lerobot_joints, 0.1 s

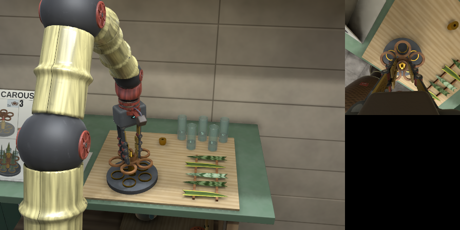R joints 26 19 8 106 1 46 -43, 526 -236 966, 1 1 -100, 29 -96 0, 31. Torso joints 177. Camera -454 -66 1665, 83 -26 -49, -29 -96 1
{"j1.pos": 25.9, "j2.pos": 19.5, "j3.pos": 7.7, "j4.pos": 106.2, "j5.pos": 0.9, "j6.pos": 46.0, "j7.pos": -43.1, "grip.pos": 24, "t1.pos": 177.2}

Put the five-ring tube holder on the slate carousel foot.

{"j1.pos": 25.9, "j2.pos": 19.6, "j3.pos": 7.8, "j4.pos": 106.1, "j5.pos": 0.9, "j6.pos": 46.0, "j7.pos": -43.1, "grip.pos": 35, "t1.pos": 177.2}
